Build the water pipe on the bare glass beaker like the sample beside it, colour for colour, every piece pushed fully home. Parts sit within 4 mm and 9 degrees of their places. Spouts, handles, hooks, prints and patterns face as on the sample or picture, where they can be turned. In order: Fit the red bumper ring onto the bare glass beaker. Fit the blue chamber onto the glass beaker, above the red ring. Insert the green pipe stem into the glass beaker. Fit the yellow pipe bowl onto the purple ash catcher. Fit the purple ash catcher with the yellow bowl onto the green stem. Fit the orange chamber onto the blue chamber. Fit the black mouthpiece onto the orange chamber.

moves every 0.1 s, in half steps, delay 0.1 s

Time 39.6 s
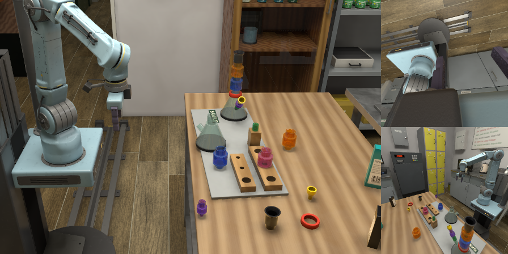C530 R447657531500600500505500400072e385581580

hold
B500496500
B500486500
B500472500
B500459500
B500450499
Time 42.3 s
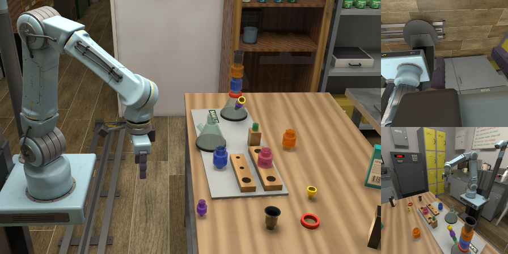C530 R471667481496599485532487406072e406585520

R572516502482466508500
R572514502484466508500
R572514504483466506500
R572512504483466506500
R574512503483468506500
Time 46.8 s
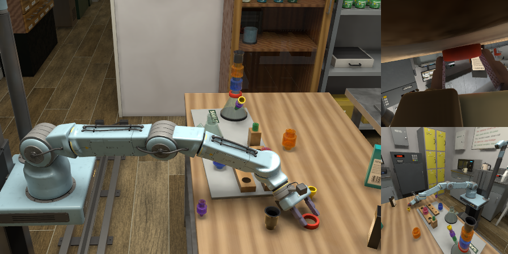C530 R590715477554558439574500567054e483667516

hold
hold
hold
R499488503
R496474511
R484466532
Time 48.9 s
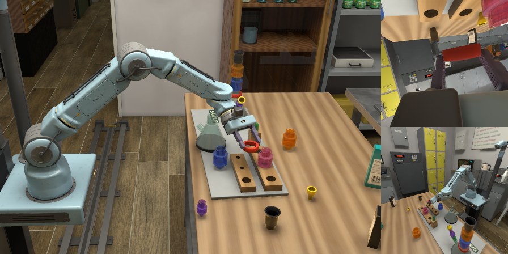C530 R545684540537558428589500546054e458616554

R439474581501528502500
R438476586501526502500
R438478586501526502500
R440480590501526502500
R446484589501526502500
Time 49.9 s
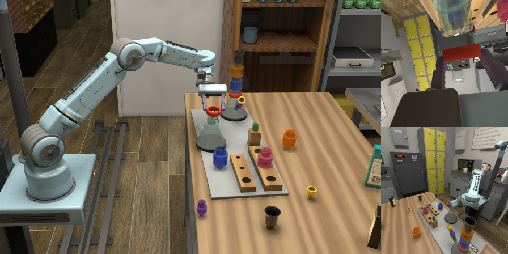C530 R518676584503558419600500504054e450625583

R495510513
hold
R502500499502502499500
R501500497
R499502498500500500500
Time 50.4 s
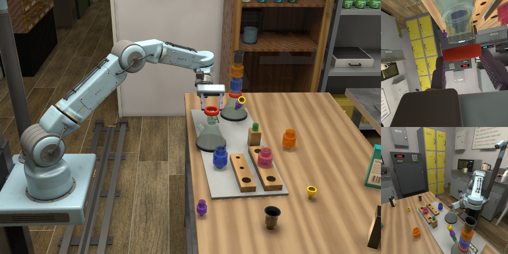C530 R517677586502559419600500503054e450626584

R500500500
hold
R503504501
R504510500497500499500
R503516501
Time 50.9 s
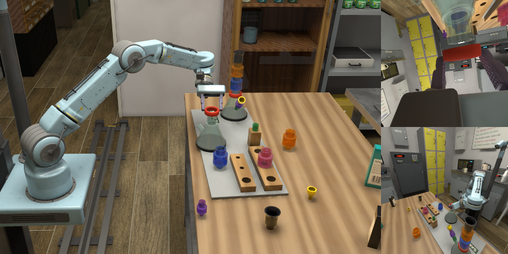C530 R518678586503558419600500503054e450627585

R500520500
R499520498
R500520500
R498524501
R497526499
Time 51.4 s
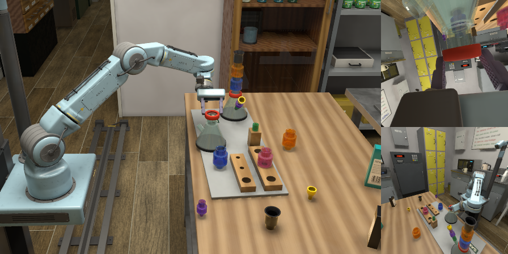C530 R518683586503558418600499503054e451628585

R497526499e510506493
R499524498
R499526498
R497526499
R497526499
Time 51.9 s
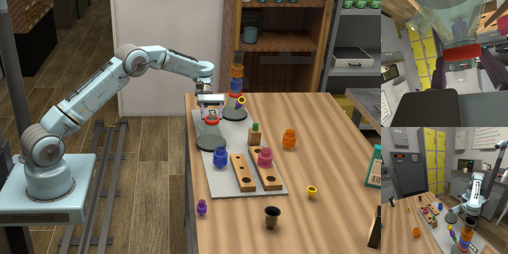C530 R518688586504558418600499503054e453630585

R496526500
hold
R497526499
hold
hold
R497514499502500504500
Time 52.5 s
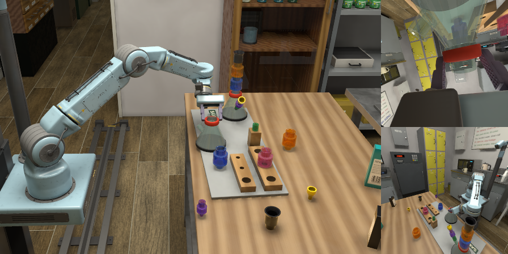C530 R518688586505557418600497503054e453630585

R498504501501500502518
R500502500
R500500500
R496496500
R492496502
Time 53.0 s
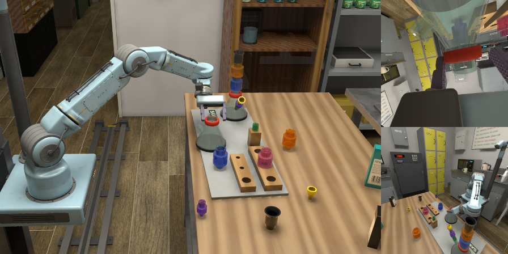C530 R517689586504557418600498503072e452629585

R494498501
hold
hold
hold
hold
R499488518
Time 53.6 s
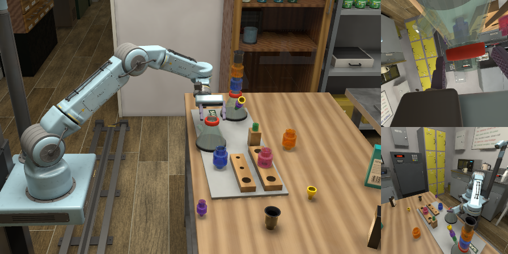C530 R516688586504557418600498503072e452629585

R499476536
R498468543
R497464537
R499462512509502500500
R502466479519506498500
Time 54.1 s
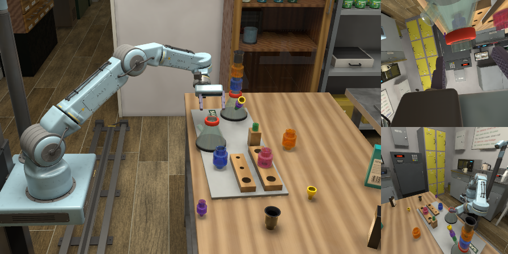C530 R516679595504559420600498503072e450630589

R504474452527510496500
R507488444533510496500
R510498440538512496500
R512508439538512496482
R513516443538512496500
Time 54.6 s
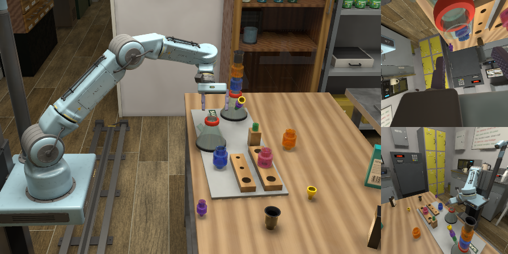C530 R518677580499581441600495492071e450615569

R513520443538512496500
R513522443538512496500
R512524446537512494500
R514524445537512494500e504482419
R515526447536512497500
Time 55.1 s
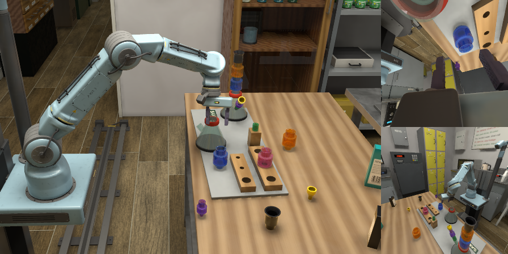C530 R522683564499596473598495479054e451608547

R514528445536512497500
R512526450533512496500
R511524457525508497500
R509522467514504498500
R503514483506502499500
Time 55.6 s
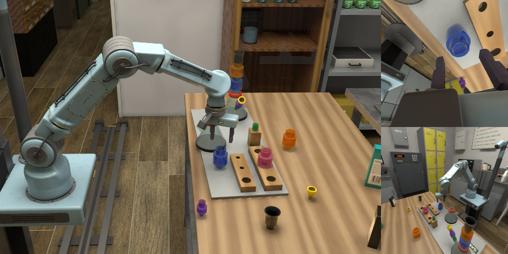C530 R525690552500600499595500470054e452608531

hold
R500502500
hold
hold
hold
R502518499
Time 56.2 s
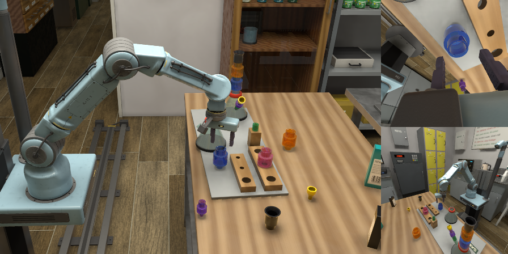C530 R525691551500600499595500469054e452608531

R504536498
R505544497
R505538497500500500460
R505524497500500500460
R504510498500500500460
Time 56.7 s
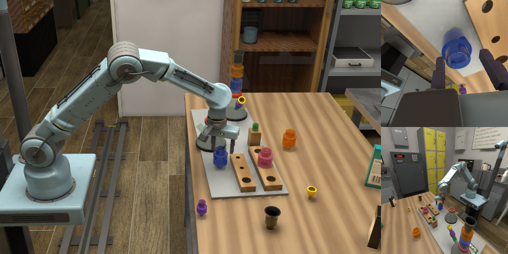C530 R526700551500600499595500469049e456612530

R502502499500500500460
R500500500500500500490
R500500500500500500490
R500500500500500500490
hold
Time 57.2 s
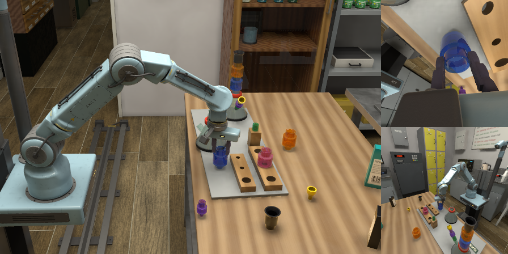C530 R526701551500600499595500469036e456612530

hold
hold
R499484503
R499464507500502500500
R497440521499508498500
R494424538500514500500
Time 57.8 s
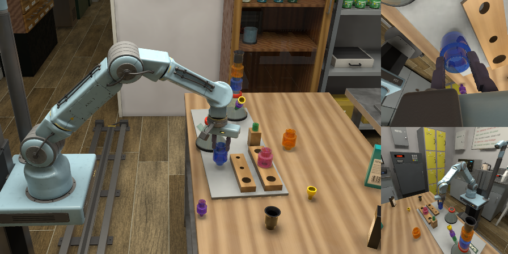C530 R526693553500600499594500467037e454609532

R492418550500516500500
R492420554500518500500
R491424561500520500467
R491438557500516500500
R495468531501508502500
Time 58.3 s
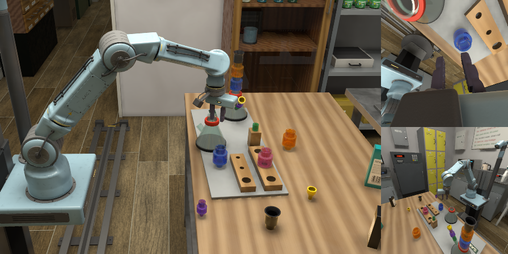C530 R524672568501600499587499451018e448605540

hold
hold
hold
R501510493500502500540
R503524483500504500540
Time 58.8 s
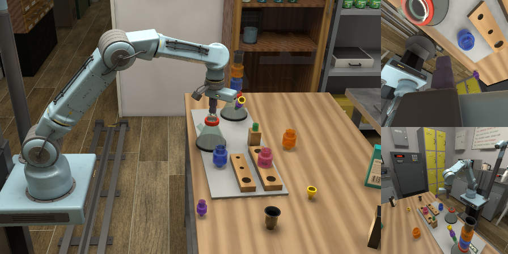C530 R524672568500600500587500450001e448605541

R506542466500508500540
R508558456500512500540
R509564454500516500528
R508562456500516500500
R505548467499510498500
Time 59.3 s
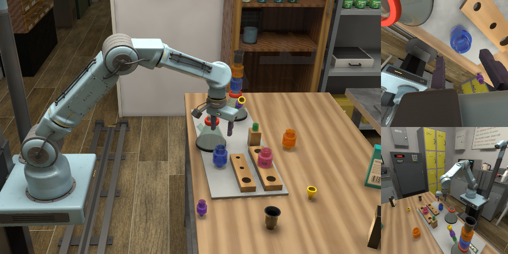C530 R526687557500600500580500440054e452608536

R502532481
R501516493500502500500
hold
hold
hold
hold
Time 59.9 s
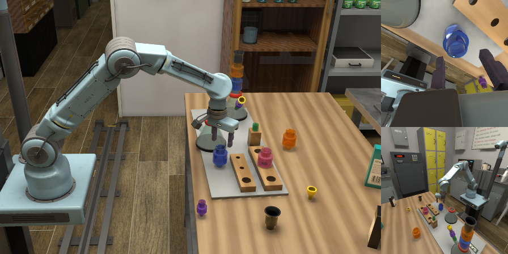C530 R526691555500600500579500438054e453609535

R498518501
R500536500
R504544498
R505540496500500500460
R503524497500500500460
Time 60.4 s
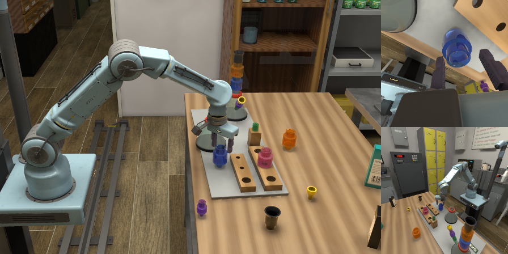C530 R526700554500600500579500438052e456611535

R503508497499500498460
R502500499499500498460
R500500500500500500490
R500500500500500500490
R500500500500500500490
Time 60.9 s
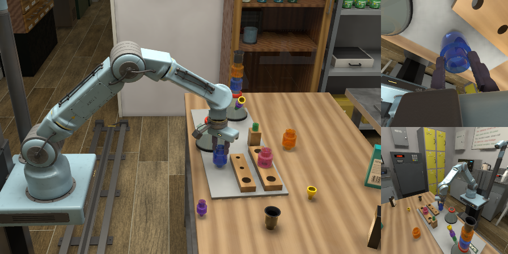C530 R527701554500600499579499438037e456612535

hold
hold
hold
R499486503
R499466507
R497442521
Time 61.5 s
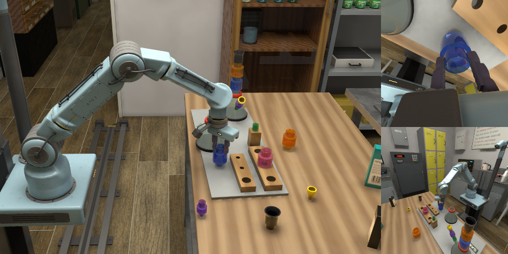C530 R527697555500600499579499438037e455611535

R493426536
R490418549
R489416553
R490418560
R489424562
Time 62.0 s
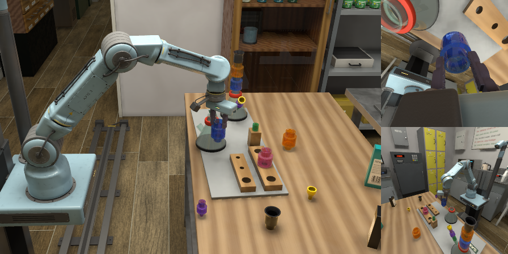C530 R524676568501600499579499438037e449605542

R489432567
R489440571
R488466569
R488490565
R491508548501500502500
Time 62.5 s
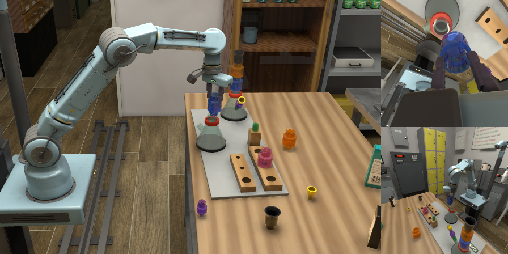C530 R521664586501600499579499438037e448606551

R496516529
R498510514
hold
hold
hold
R504506498
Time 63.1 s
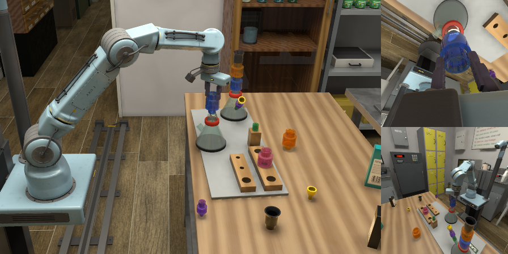C530 R521666590500600500579500438037e448607553

R503510497
R503514497
R500516500
R500518500
R500518500
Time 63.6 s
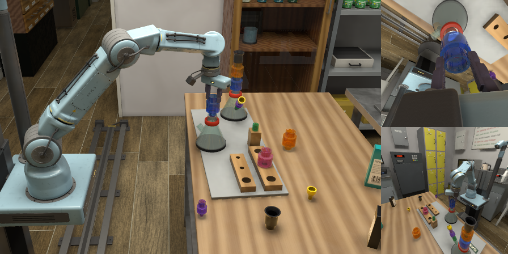C530 R521669590500600500579500438037e449608553

R500520500
R502526499500500500500
R502528499
R502530499
R502530499
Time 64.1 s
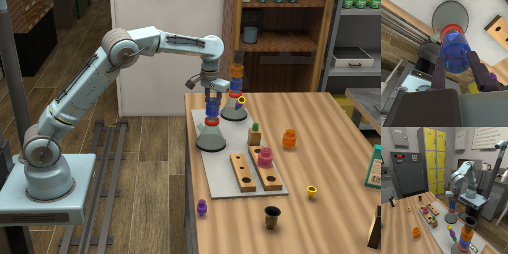C530 R521673590501600500579499438037e449608552

R502528499
R502530499
hold
hold
R501516497
R501508497501500502517
